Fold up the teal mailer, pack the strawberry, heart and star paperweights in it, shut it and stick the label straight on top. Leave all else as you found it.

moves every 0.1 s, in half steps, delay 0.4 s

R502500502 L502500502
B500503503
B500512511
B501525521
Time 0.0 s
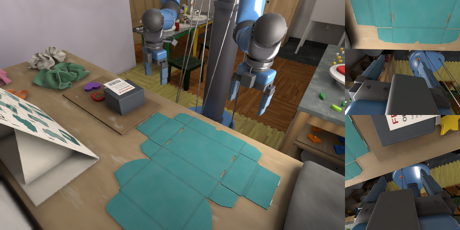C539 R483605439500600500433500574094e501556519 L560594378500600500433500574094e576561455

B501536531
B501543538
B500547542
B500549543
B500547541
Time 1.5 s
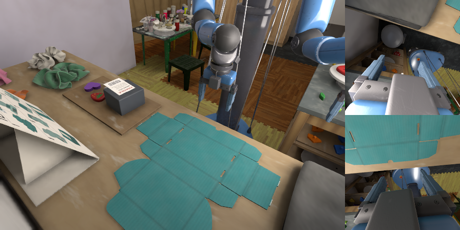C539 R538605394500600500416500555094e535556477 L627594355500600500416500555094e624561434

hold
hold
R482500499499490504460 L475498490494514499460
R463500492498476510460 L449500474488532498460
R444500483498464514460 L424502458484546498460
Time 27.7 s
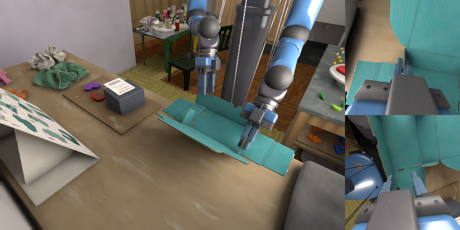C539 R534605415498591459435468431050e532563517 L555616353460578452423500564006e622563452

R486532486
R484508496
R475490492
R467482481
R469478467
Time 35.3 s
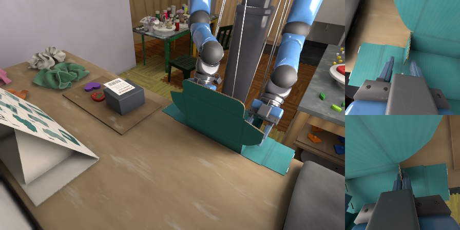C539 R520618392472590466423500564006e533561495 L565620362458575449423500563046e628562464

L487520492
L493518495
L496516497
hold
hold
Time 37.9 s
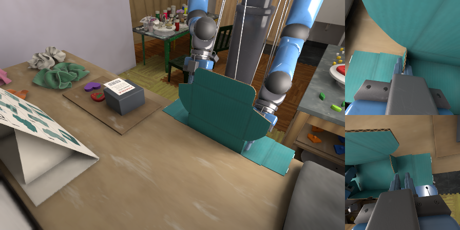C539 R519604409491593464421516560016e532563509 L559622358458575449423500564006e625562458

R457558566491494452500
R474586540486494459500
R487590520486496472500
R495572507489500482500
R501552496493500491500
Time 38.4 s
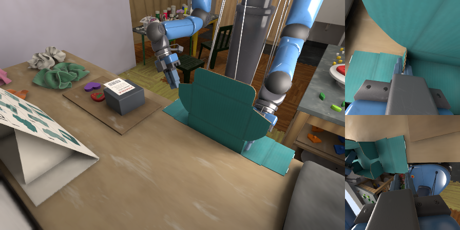C539 R504612433540583461435556551016e537562518 L559622358458575449423500564006e625562458

R508536487497500495500
R517522480
R526510476
R526498478
R521488483
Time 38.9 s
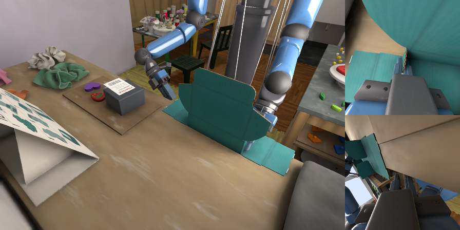C539 R502631437558567453448574542016e531563511 L559622358458575449423500564006e625562458

R514474488498500498500
R509460493497500495500
R511454492495500493500
R514456488493500493500
R518464474493502495500
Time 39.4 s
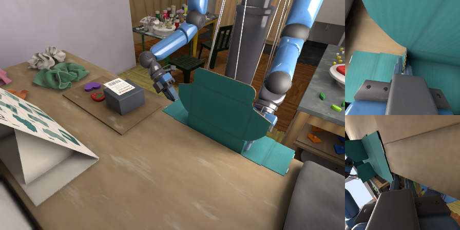C539 R507631431558567453448575542016e531563511 L559622358458575449423500564006e625562458

R522476461494506497500
R518488448492510501500
R510498437489514506500
R503502426489518508500
R502502421489520508500
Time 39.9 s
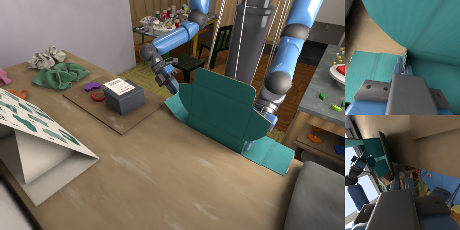C539 R511619427560561449452579538016e534563513 L559622358458575449423500564006e625562458

R498492437491518509500
R499486451493514507500
R501488470493510503500
hold
R499504494
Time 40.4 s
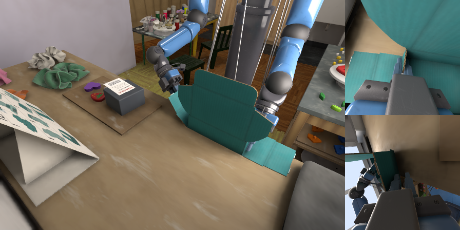C539 R513617410549559436453580538016e533563513 L560622357459575449422500563006e625562458

hold
R499506496500500500534
R498500484500496500500
R501492468500492500500
R503490466498494498500
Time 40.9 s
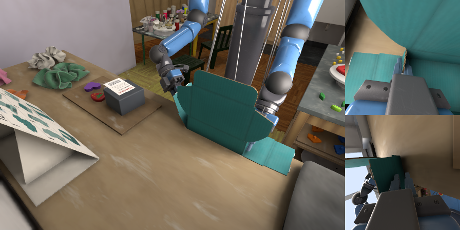C539 R513614405544558431454580537016e533563513 L560622357459575448422500562006e625562458

R503492478499498496500
R514492486
R529490480498500500500
R538492474500500502500
R539498472505500505500
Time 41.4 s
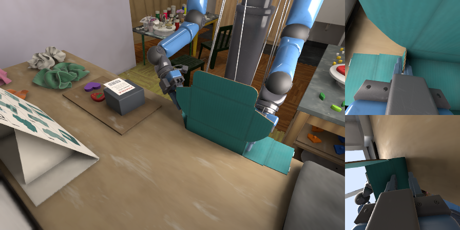C539 R513612400548556433453582534047e529563508 L560622357459575448422500562006e625562458

R532502475514500516500
R525508482524500530500
R518512487528500539500
R511516492532500543500
R507518495533500546500
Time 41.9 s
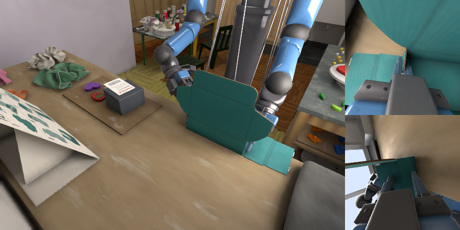C539 R521610394546559434451579536050e530563507 L560622357459575448422500563006e625562458

R505520497533500546500
R502522498530500543500
R500524500524502540500
R498526502516502539500
R496528501508502538500
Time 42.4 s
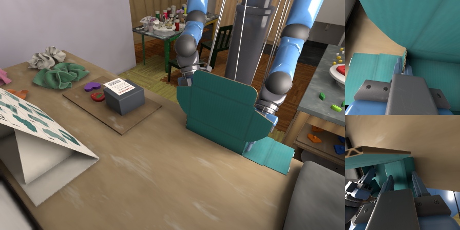C539 R525612391518587454427543553050e530562501 L560622357459575448422500563006e625562458

R496526499501502533500
R498522498496500524500
R498516500496500514500
R498508500
hold
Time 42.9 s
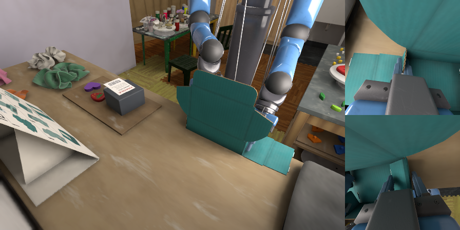C539 R525618391483593468419506559050e532561493 L560622357458575448422500563006e625562458

hold
R490502500490500511460
R484502500479498519460
R484500502474498522460
R483498503472500522460
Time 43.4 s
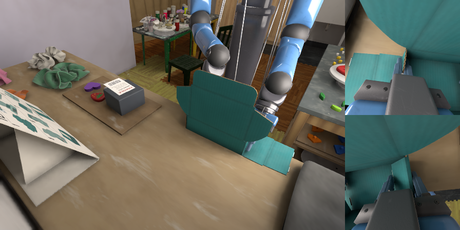C539 R525620391475591466419500559051e534561493 L560622357458575448422500563006e625562458

R488500502475500518467
R496500499480498513500
R498504498488500510500
R498506500495500507500
R498508500
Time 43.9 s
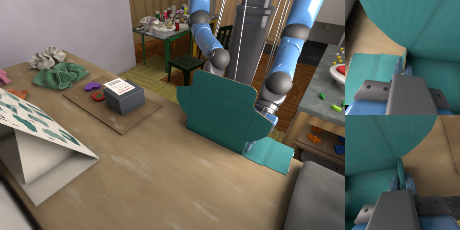C539 R520619391460575447419499558015e533562503 L560622357458575449422500563006e625562458

R498510500
R498516500499500504500
R500522500
R500530500
R500536500
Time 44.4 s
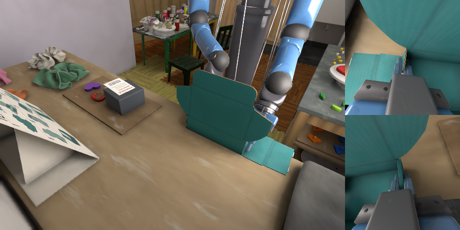C539 R520619391458571443419499559013e533562505 L560622357458575449422500563006e625562458

R500538500502498502500
hold
hold
R500536502502498500507
hold
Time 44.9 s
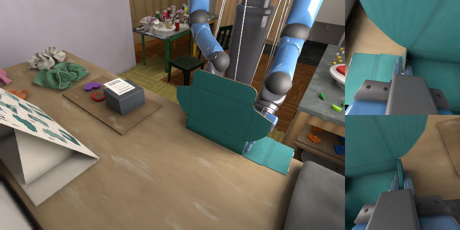C539 R520619391457569442419499559013e533562505 L560622357458575448422500563006e625562457

hold
hold
R498530500499498504507
R498528500
hold
hold
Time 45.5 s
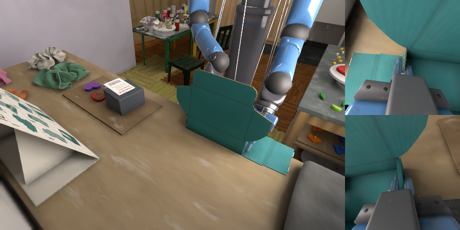C539 R520620391458571443419500559014e533562505 L560622357458575448422500563006e625562458

hold
hold
R498514500497498506490
R498506500
R498500500
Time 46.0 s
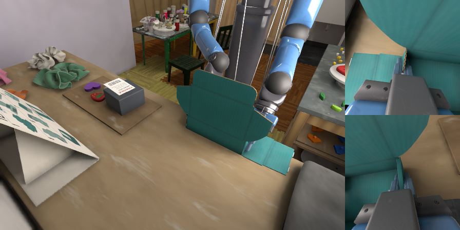C539 R520620391458571443419499559014e533562504 L560622357458575448422500563006e625562458

R498496498
hold
R498502500
R498510500
R498516500
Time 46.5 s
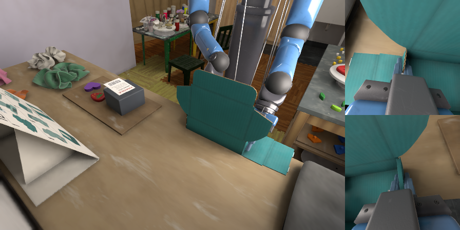C539 R520620391458571443419499559014e533563505 L560622357458575449422500563006e625563458

R500524500
R498532500
R498534500
hold
hold
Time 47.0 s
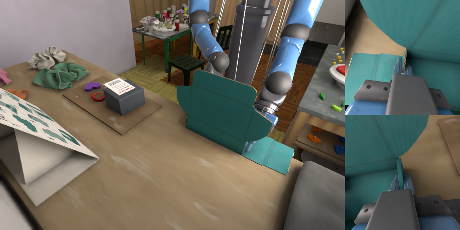C539 R520620391458571443419499559013e533562505 L560622357458575448422500563006e625562458

R498534502497500504507
hold
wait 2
R498532500497498504507
hold
hold
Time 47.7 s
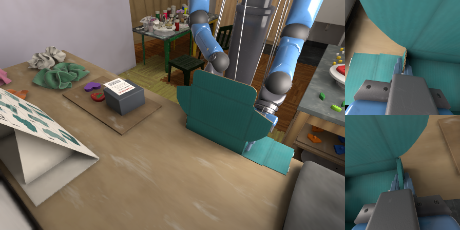C539 R520620391458571443419499559013e533562504 L560622357458575448422500563006e625562458

hold
R496528499
hold
hold
R496526499495500507490 L501516506502502498510
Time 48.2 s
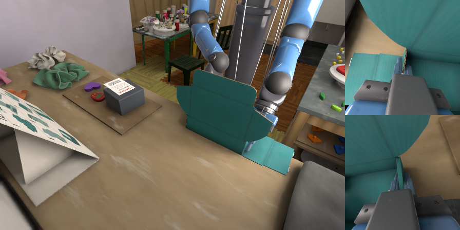C539 R520620391459572444419499558014e533562504 L560622357458575448422500563006e625562458

L501506506
L508484513509500493500
L515454523516498486500
L526420526523496483500
L543408525533494483500
R496526499495502505500 L572444505539496498500
L598488483540500516500
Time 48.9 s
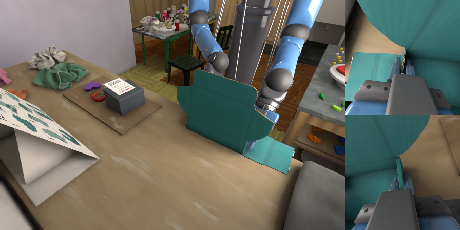C539 R520620391459572444418499558013e533562504 L561619359461578452422500563016e626563458

L614516471538502528500
L617526463537504534500
L617534461537504534500
L613536465535502534500
L583548474530502529500
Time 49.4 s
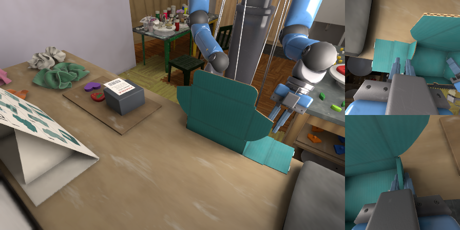C539 R520620391459572444418499558013e533562504 L579605361461589478421480558016e623563455

L547560485523502524500
L526568490519500519500
L517564493516500517500
L511558496510500514500
L502552500509500509500
